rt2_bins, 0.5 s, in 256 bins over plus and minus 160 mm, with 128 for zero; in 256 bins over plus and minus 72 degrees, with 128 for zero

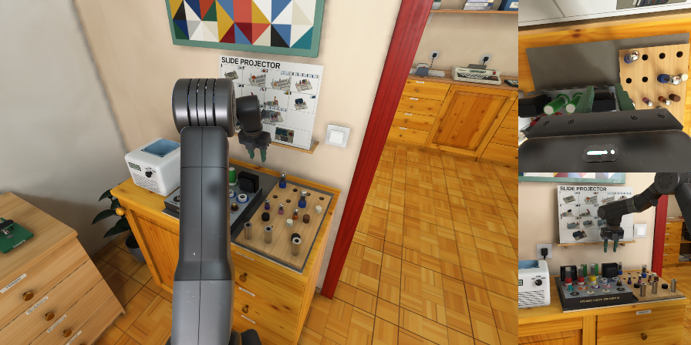R 663 -337 188, 18 -20 -96, -76 -65 0, 40. Base. Camera -86 -35 689, 75 -31 -58, -38 -92 0

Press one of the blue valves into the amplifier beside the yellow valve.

0 119 50 98 117 119 128 162 128 128 128
